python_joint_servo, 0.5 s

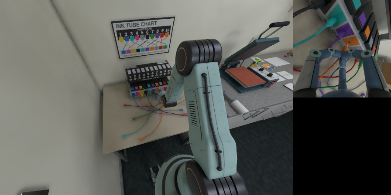R joints 6 41 126 -1 -44 61, 562 -56 893, 78 -7 -63, 23 -89 38, 1, tips 0 -10 133, 5 3 131, -8 6 133. Torso joints 310. Base. Head -14 52. Camera 43 191 1556, 60 -15 -78, -25 -97 0
arm.servo_j([0.099, 0.723, 2.198, -0.019, -0.764, 1.069])
arm.gripper.move(0.001)
arm.move_thumb(0.000, -0.010, 0.133)
arm.move_index(0.005, 0.003, 0.131)
arm.move_middle(-0.008, 0.006, 0.133)
torso.move(0.310)
base.move(0.000, 0.000, 0.000)
head.move(-0.251, 0.899)

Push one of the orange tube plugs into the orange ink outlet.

arm.servo_j([0.093, 0.730, 2.155, -0.004, -0.715, 1.069])
arm.gripper.move(0.000)
arm.move_thumb(0.000, -0.002, 0.127)
arm.move_index(-0.003, -0.001, 0.125)
arm.move_middle(0.002, -0.001, 0.124)
